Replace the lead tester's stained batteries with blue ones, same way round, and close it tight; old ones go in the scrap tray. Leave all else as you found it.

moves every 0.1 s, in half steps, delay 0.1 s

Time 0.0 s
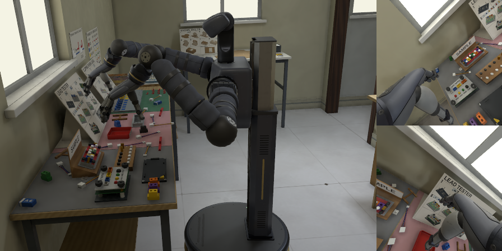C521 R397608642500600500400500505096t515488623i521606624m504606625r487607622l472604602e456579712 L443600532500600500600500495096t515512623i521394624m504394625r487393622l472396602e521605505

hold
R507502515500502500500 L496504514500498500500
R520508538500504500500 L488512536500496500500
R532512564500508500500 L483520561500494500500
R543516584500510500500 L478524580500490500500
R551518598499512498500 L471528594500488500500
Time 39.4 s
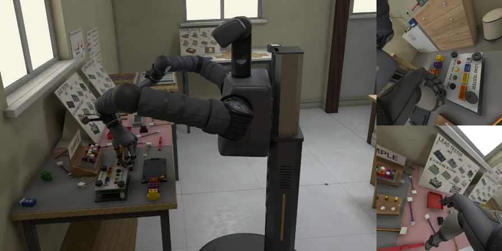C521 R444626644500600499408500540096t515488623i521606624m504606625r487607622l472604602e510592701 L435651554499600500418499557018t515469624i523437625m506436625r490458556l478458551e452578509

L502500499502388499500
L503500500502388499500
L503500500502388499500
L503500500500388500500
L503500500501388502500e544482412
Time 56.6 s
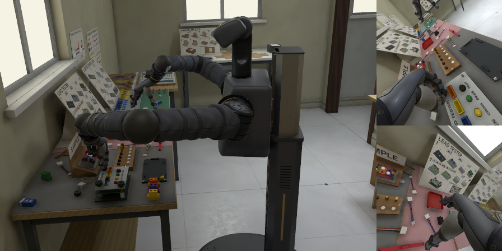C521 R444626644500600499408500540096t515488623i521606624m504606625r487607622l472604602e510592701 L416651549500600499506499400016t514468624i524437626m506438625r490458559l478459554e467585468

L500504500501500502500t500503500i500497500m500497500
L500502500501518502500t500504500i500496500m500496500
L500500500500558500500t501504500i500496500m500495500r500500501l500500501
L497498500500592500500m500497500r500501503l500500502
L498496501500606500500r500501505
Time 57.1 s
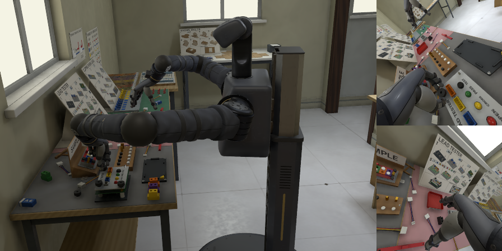C521 R444626644500600499408500540096t515488623i521606624m504606625r487607622l472604602e510592701 L416651548500600499483499401027t514474624i524432626m506433625r490459560l478459554e465588470

L500496503500610500500l500500502
L500498503500612500500e455510599
L500498503500612500500r500500502l500500502
L498498501499610498500t501500500
L500500500497610500500
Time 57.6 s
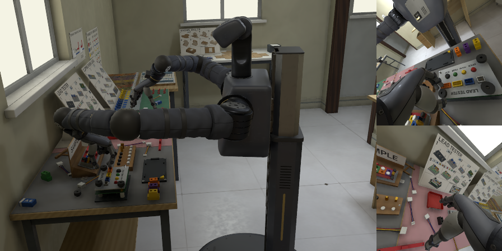C521 R444626644500600500408500540096t515488623i521606624m504606625r487607622l472604602e510592701 L416651549500600501406500465028t514475624i524432626m506432625r490460565l478460557e453593493

L500500500498610501500e489474579
L500498500498612501500l501501501e497452569
L500498500498612501500e503450552
L500500500498610501500e503470523
L497498500498610501500l500501501
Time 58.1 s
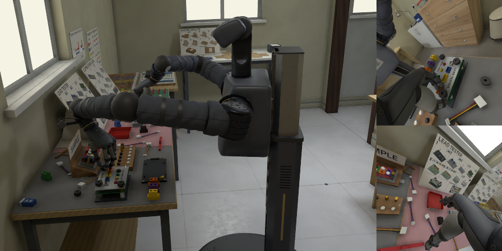C521 R444626644500600499408500540096t515488623i521606624m504606625r487607622l472604602e510592701 L416651549500600501423500563028t515475624i524432626m506432625r490460566l478460559e450586512

L499498498498610501500
L500498500498610501500
L500500500498610501500
L500500500500608500500l501500500
L502500499500608500500
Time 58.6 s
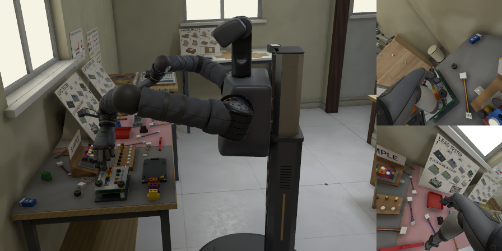C521 R444626644500600499408500540096t515488623i521606624m504606625r487607622l472604602e510592701 L416651549500600500516500599028t515475624i524432626m506432625r490460566l478461559e452578507

L502500499500610500500e525474433
L500500500500610500500
L500500500500608500500
L502502499500608500500t500495500i500506500m500504500
L502504499500608500500e542512406
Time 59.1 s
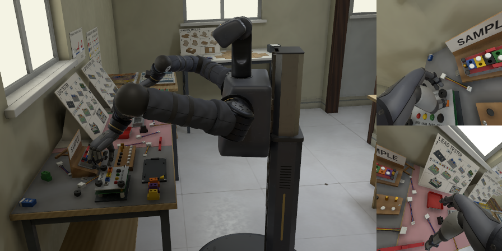C521 R444626644500600499408500540096t515488623i521606624m504606625r487607622l472604602e510592701 L416651549500600500593500536028t515475624i524432626m506432625r490460566l479461559e459573488

L499502498500594500500t500495500i500506500m500504500
L499500498501552502500t500496500i500501500m500504500
Lt500497499i500503499m500501500
L498502501502498499500t500493498i499505498m500502499r500500497l500499498
Ll501500497
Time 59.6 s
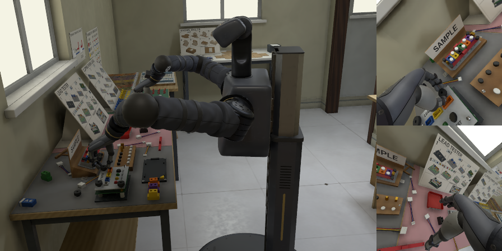C521 R444626644500600499408500540096t515488623i521606624m504606625r487607622l472604602e510592701 L416651549499600499598501482019t515470624i524437626m506437625r490460566l479461559e467576472

L499500498t500492498i499505499m500503499r500500497l501500497
Lr500500497l501500498
L499500498500486500500r500500497l500500498
L500500500500444500500r500500497l500500498
L500502500500406500500e461484579
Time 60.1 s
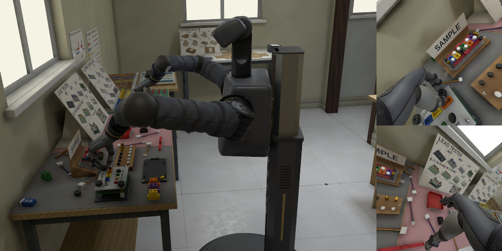C521 R444626644500600499408500540096t515488623i521606624m504606625r487607622l472604602e510592701 L416651549500600500600500493018t515470624i524437626m506437625r490460561l479461555e466576473

L499502498500392500500t501492498i499505498r500499497l500499498
R500500500 L499500498500390500500t502491497i499506498l500499498
L499502498499390498500t503489497m500503499r500499498e467504592
L499502498499390498500t503488497r500499498l500499498
L499500498500390500500
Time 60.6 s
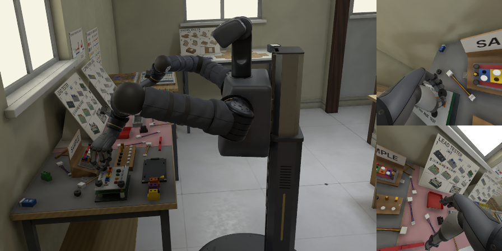C521 R444626644500600499408500540096t515488623i521606624m504606625r487607622l472604602e510592701 L416651549500600501567500574017t514470624i524438625m506438625r490459558l479460552e456575496

L500502500500390500500r499499499l500499499e482518566
L499502498499390498500r499499499e488512561
L499500498499388498500
L499502498500388500500
L499502498503390500500
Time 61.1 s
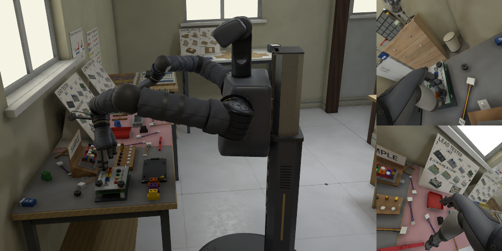C521 R444626644500600499408500540096t515488623i521606624m504606625r487607622l472604602e510592701 L416651549500600499459501591017t514469624i524438625m506438625r490458556l478459551e452580512

L500502497503390500500e493526495
L500502497502390499500
L499502498500390500500
R500500500 L499502498501390502500
L500502497503390500500
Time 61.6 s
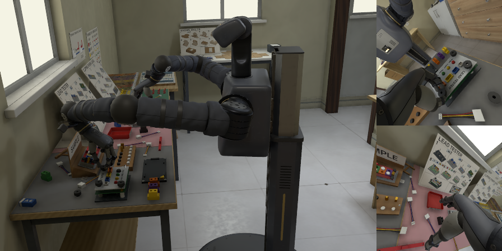C521 R444626644500600499408500540096t515488623i521606624m504606625r487607622l472604602e510592701 L416651549500600499401500511017t515469624i524438625m507437625r490458556l478459551e450587510

L500502497503390500500
L500502500501390502500t504489497i498507498m499504498r500499500
L500502500501388502500
L500502497503388500500
L500500497504388502500
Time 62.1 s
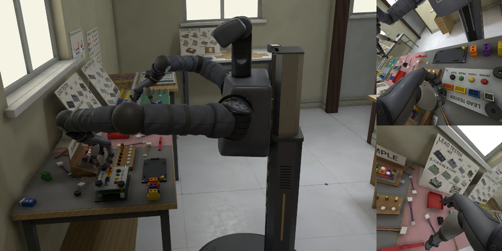C521 R444626644500600499408500540096t515488623i521606624m504606625r487607622l472604602e510592701 L416651549500600499440499420017t516469624i524438625m506438624r490457556l478459551e456586486

L499502498503388503500e556458426
L500502500501404502500t502493499i499505499m500502500
L500500500501446502500t500498500i500501500m500501500
Lt500501500i500499500m500499500e510498487
L500502500501500502500t500502500i500498500m500497500
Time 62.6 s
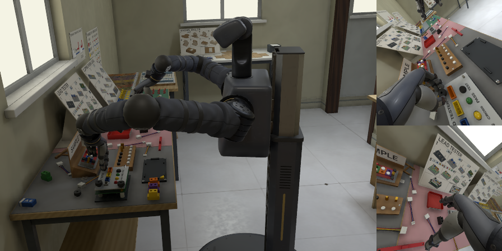C521 R444626644500600499408500540096t515488623i521606624m504606625r487607622l472604602e510593701 L416651549500600499512499401018t515470625i524437626m505438625r490457556l478459551e467577471

L499502498501516502500t500503500i500496500m500496500
L500500500500556500500
L500498500500594500500
L498496501500610500500i500498500r500501501l500501501
L498496501500612500500t500501500m500499501r500500503
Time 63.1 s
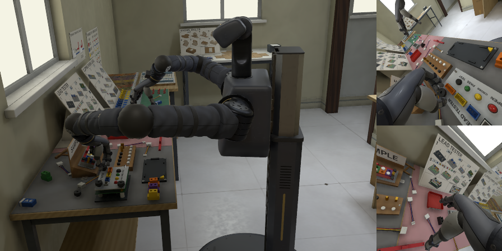C521 R444626644500600499408500540096t515488623i521606624m504606625r487607622l472604602e510592701 L416651548499600500464499407025t515473625i524433626m505434625r490457556l478459551e462584475

L501498502499610498500r500501504l501502505
L501498502499610498500t500501500m501498501r500503505l501501504e463508603
L501498502497612500500m501499500r500502506l501502504
L500500500498612501500l500500504
L500500500498610501500r500499503
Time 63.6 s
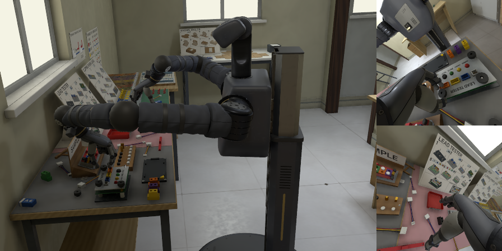C521 R444626644500600499408500540096t515488623i521606624m504606625r487607622l472604602e510592701 L416651549500600501401500485028t515474625i524432626m506432625r490460563l479461556e451589499

L500498500497610500500r500500502l501500502e495484561
L500498500497610500500l501500501e501468548
L500498500498612501500
L500498500497612503500
L500500500498610501500
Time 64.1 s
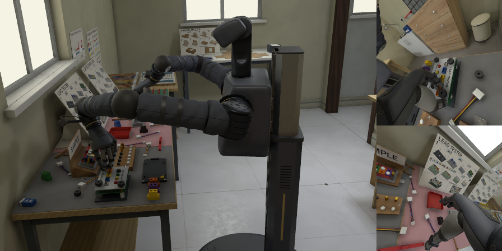C521 R444626644500600499408500540096t515488623i521606624m504606625r487607622l472604602e510592701 L416651549500600501437499578028t515474625i524432626m506432625r490460566l479461559e450584513

L500500500500610500500e512462480
L500498500498610501500
L500498500498608501500
L500498500500608500500
L502500499500608500500e524474431
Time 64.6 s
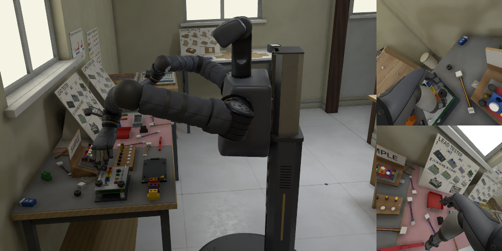C521 R444626644500600499408500540096t515488623i521606624m504606625r487607622l472604602e510592701 L416651549500600500536500593028t515474625i524432626m506432625r490460566l479461559e454575505

L502500499500610500500
L500500500500610500500
L500502500500608500500t500494500i500506500m500505500
L500504497500608500500e542512406
L500504497500594500500i500507500m500505500
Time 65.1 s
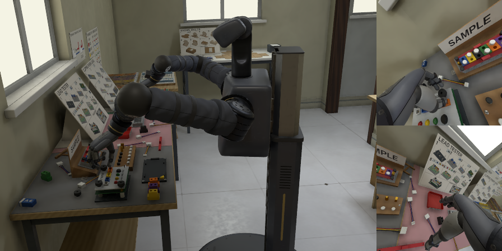C521 R444626644500600499408500540096t515488623i521606624m504606625r487607622l472604602e510592701 L416651549500600499599500516022t515472625i524434626m506434625r490460566l479461559e462572483

L499502498501552502500t500498499i500502499m500501499
Lt500494498i499503499m500502499r500500499l500500499
L497500500502498499500t500489497i499505498m500504498r500500497l500500497
L499500498t500491498i499503499m500503499l501500497
Lt499493498m500502499r500500497
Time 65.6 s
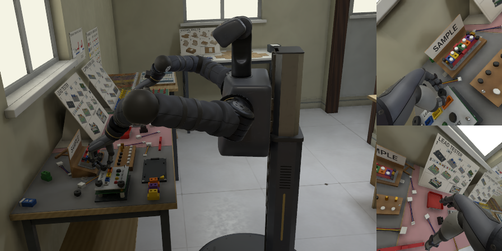C521 R444626644500600499408500540096t515488623i521606624m504606625r487607622l472604602e510592701 L416651549500600500599500483018t516470624i524438625m506437625r490460564l479461557e467574473

Lr500500497l501499498
L499500498500486500500t499493498l500500498
L499500498500444500500t499491498r500500497l500500498
L499500498500406500500i500504499m500503499l500500498e462482580
L497500500500392500500r500499497l500499498
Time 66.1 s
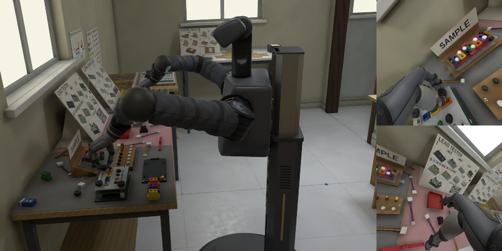C521 R444626644500600499408500540096t515488623i521606624m504606625r487607622l472604602e510592701 L416652549500600500599500511018t515470624i524437625m507436625r490460560l479461554e464574477

L499500498499390498500t501490497l500499498
L500500497499390498500t503489497i499503499m499504499r500499498
L500500497500390500500r500499498l500499499e473512584
L499500498500388500500l500499499
L499500498499388498500m500503499r500499499
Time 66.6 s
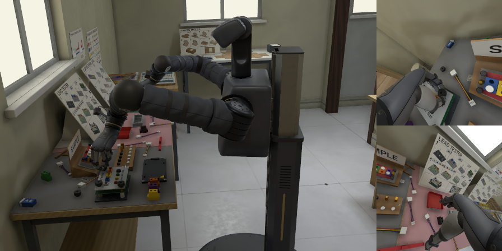C521 R444626644500600499408500540096t515488623i521606624m504606625r487607622l472604602e510592701 L416651549499600501541500591018t514470624i524438625m506437625r490459557l478459552e455574500

L499500498499390498500
L500500497499390498500e490520547
L502500499500390500500r499499499e494514536
L500500500501390502500
L499500498503390500500
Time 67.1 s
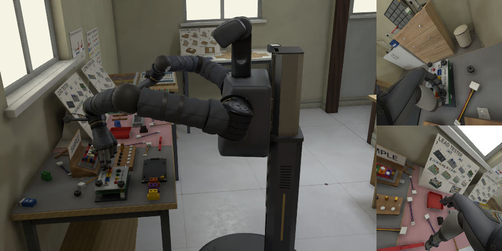C521 R444626644500600499408500540096t515488623i521606624m504606625r487607622l472604602e510592701 L416651549499600499442500581018t515470624i524438625m506437625r490458556l478459551e451580514

L500500497503390500500
L500500497502390499500e499514464
L500500500502390499500
L502500499501388502500
L500500497501388502500
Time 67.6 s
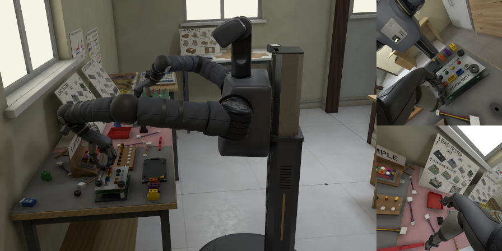C521 R444626644500600499408500540096t515488623i521606624m504606625r487607622l472604602e510592701 L416651549500600499400500491017t515470624i524438625m506437625r490457556l478459551e451586507

L500500497503390500500
L500500500503390500500
L500500500501390502500
L500500500501388502500
L500500500503388503500
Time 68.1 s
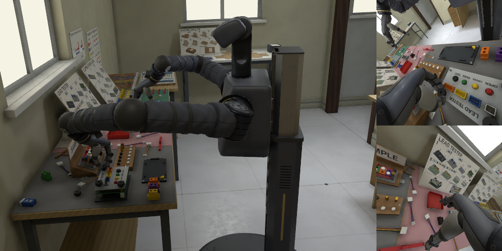C521 R444626644500600499408500540096t515488623i521606624m504606625r487607622l472604602e510592701 L416651549500600499458499409017t515469624i524438625m506437625r490457556l478459551e458582483

L500498500503404503500
L502492499501446502500
L500486500501482502500
Le505500493
hold
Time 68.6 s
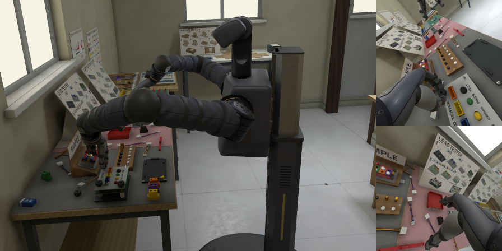C521 R444626644500600499408500540096t515488623i521606624m504606625r487607622l472604602e510592701 L416650549500600500513500401017t515469624i524437625m506437625r490457556l478459551e468573472

hold
hold
L501478502500510500500e501508494
L500460500500526500500e496518495
L497470497500554500500
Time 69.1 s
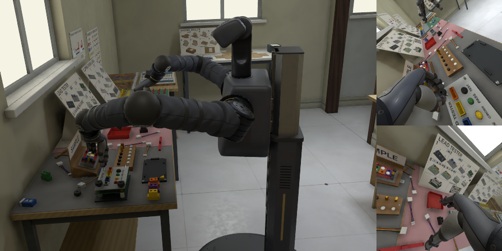C521 R444626644500600499408500540096t515488623i521606624m504606625r487607622l472604602e510592701 L416646549499600500507500400017t515469624i524437625m506437625r490457556l478459551e468575471

L497490497499582498500i499505498m500504498
L496500498499600498500
L494502499500610500500
L497500500500612500500
L499500498499612498500e459506608
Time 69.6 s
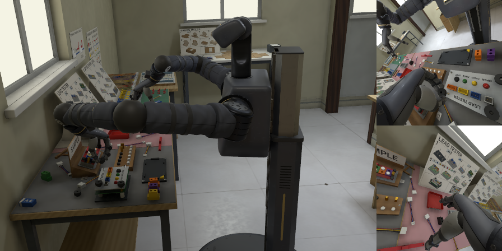C521 R444626644500600499408500540096t515488623i521606624m504606625r487607622l472604602e510592701 L415644548499600501430500429017t515469624i524437625m506437625r490457556l478459551e458584483

L497500500497612500500
L497500500497612500500
L496500498497612500500
L496500498498612501500e498480561
L497500497498612501500
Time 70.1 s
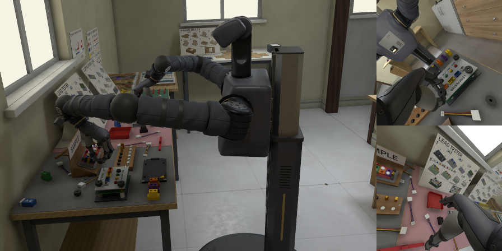C521 R444626644500600499408500540096t515488623i521606624m504606625r487607622l472604602e510592701 L414644547500600501403500525017t515469624i524437625m506437625r490457556l478459551e451585508

L497498497497612503500
L496500498497612503500e513450513
L493500495498612501500
L484498487497610500500e518454475
L466498474500610500500e519464454
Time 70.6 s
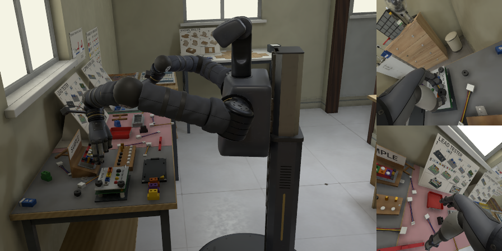C521 R444626644500600499408500540096t515488623i521606624m504606625r487607622l472604602e510592701 L413644546500600500475500597017t515469624i524437625m506437625r490457556l478459551e453575512

L438500453500606500500e517486426
L413500434500602500500
L400504425500596500500
L404514426500586503500
L433544449500558503500
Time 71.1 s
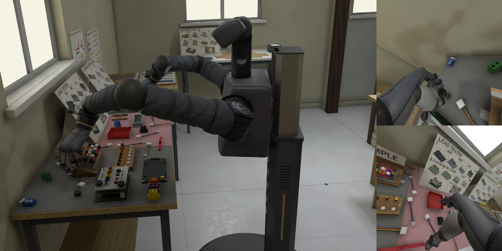C521 R444626644500600499408500540096t515488623i521606624m504606625r487607622l472604602e510592701 L395644533501600500559499581017t515469624i524437625m506437625r490457556l478459551e458572493

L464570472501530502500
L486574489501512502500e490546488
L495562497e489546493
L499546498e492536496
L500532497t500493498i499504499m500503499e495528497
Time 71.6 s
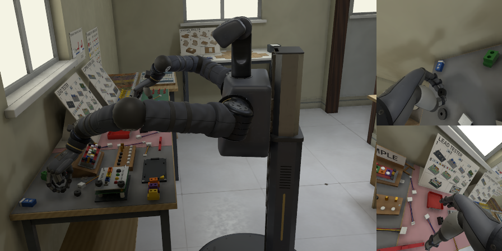C521 R444626644500600499408500540096t515488623i521606624m504606625r487607622l472604602e510592701 L385661526500600500580500559017t515469624i524437625m506437625r490457556l478459551e457583485

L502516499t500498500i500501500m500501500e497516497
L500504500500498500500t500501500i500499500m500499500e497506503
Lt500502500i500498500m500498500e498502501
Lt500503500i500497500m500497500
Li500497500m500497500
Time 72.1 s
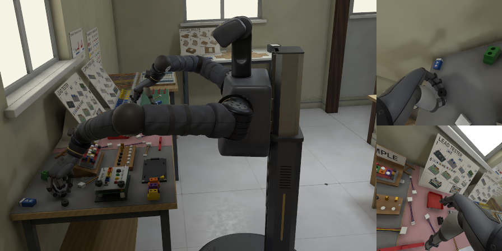C521 R444626644500600499408500540096t515488623i521606624m504606625r487607622l472604602e510592701 L385664526500600500580500560021t515471624i524436625m506435625r490457556l478459551e456586485

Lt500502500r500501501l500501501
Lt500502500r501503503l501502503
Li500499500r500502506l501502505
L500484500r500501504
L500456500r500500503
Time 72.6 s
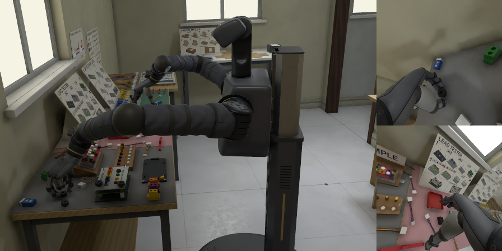C521 R444626644500600499408500540096t515488623i521606624m504606625r487607622l472604602e510592701 L385664526500600500580500560027t515474624i524433625m506432625r490460560l479461555e456587485

L507428499500504500500m500499500r500499504l500500502
L517406499500514500500r500500504
L546418493500540500500l500500502
L587456486500576500500r500500502
L611488481500596500500l500500502
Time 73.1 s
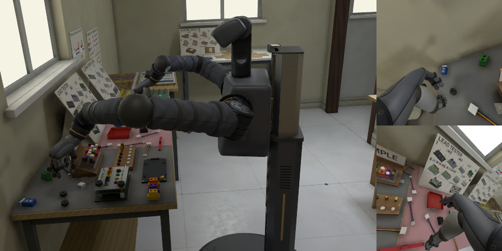C521 R444626644500600499408500540096t515488623i521606624m504606625r487607622l472604602e510592701 L390645525500600500588501548028t515474624i524432625m506431625r490460565l478461558e463578477

L611500481502596499500e602526385
L594504488502584499500
L572504493500566500500
L546504496500542500500l501500500
L520504496500518497500
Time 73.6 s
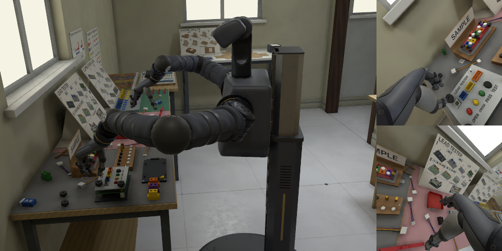C521 R444626644500600499408500540096t515488623i521606624m504606625r487607622l472604602e510592701 L416644521499600500596501472028t515474624i524432625m506431625r490460566l478461559e487584449

hold
hold
L500500500500500500500
L500510500
L502526499
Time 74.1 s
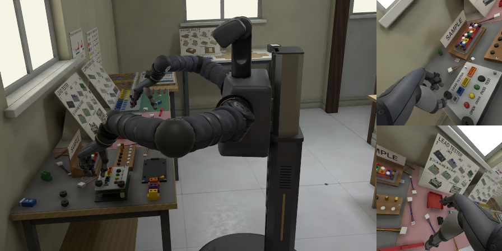C521 R444626644500600499408500540096t515488623i521606624m504606625r487607622l472604602e510592701 L418644521500600500593500464028t515474624i524432625m506431625r490460566l479461559e489586448

L502534499
L500530500
L501520502t500495500i500504500m500504500
hold
Li500504500m500504500
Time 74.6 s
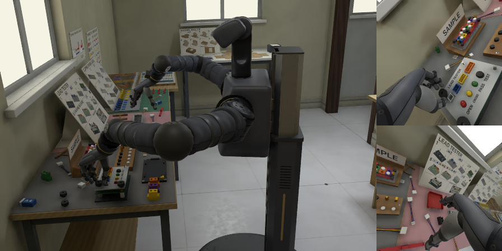C521 R444626644500600499408500540096t515488623i521606624m504606625r487607622l472604602e510592701 L418651521500600500593500464024t515472624i524434625m506433625r490460566l479461559e488588448

L500500500t500501500i500504500m500504500
Lt500499499i499500500m501500500
Lt501494498i499501499m500501499r500500499l500500499
Lt500494499r500500497l500500497
hold
L500500500502480499500i500502500r500500497l501500497
